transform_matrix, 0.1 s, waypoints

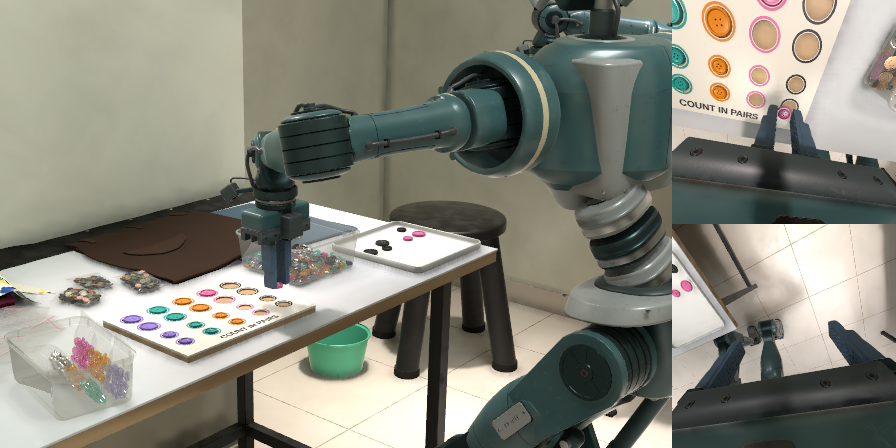R 352 -298 221, 0 0 -100, -5 -100 0, 110. L 325 402 58, 0 -1 -100, 14 -99 1, 18. Base. Camera -876 1332 602, 72 -63 -29, -66 -75 1
right matrix: 0.999 -0.048 0.000 0.352 -0.048 -0.999 0.003 -0.298 0.000 -0.003 -1.000 0.221; gripper: 0.110
left matrix: 0.990 0.139 -0.001 0.325 0.139 -0.990 -0.010 0.402 -0.002 0.010 -1.000 0.058; gripper: 0.018
base: 0.000 0.000 0.000

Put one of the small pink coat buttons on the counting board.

left matrix: 0.989 0.150 0.003 0.350 0.150 -0.989 -0.003 0.446 0.003 0.004 -1.000 0.048; gripper: 0.014
